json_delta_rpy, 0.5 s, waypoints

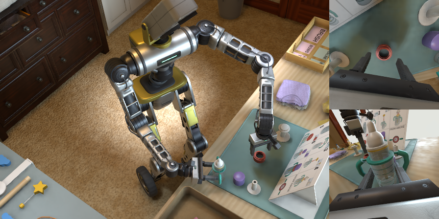R 511 -8 799, 50 85 -16, 86 -51 1, 55. L 526 211 813, -1 0 -100, -20 -98 0, 72. Base. Camera 1301 -578 2360, -60 27 -75, 49 87 -8

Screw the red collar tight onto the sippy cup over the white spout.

{"right": {"position": {"x": 0.1, "y": 0.2, "z": -0.9}, "rotation": {"roll": -0.1, "pitch": 0.2, "yaw": 0.0}, "grip": 0.41}, "left": {"position": {"x": -0.7, "y": 1.0, "z": -49.5}, "rotation": {"roll": 0.0, "pitch": -0.1, "yaw": 0.1}}, "base": {"forward": -0.1, "left": 0.1, "turn_left": 0.0}}
